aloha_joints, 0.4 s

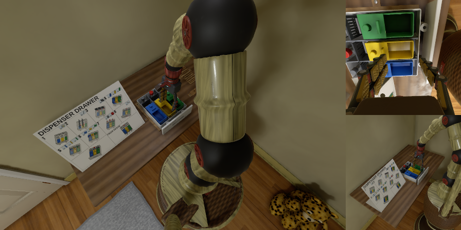R joints 28 -2 32 113 12 42 52, 401 -152 134, -1 16 -99, -100 -1 0, 76. Torso joints 208. Base. Camera 23 147 862, 37 -32 -87, -66 -75 0
[0.488, -0.038, 0.562, 1.979, 0.211, 0.728, 0.911, 0.58, 0.208, 0.000, 0.000, 0.000]

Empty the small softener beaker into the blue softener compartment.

[0.486, 0.273, 0.480, 1.625, 0.438, 1.019, 0.792, 0.62, 0.208, 0.000, 0.000, 0.000]
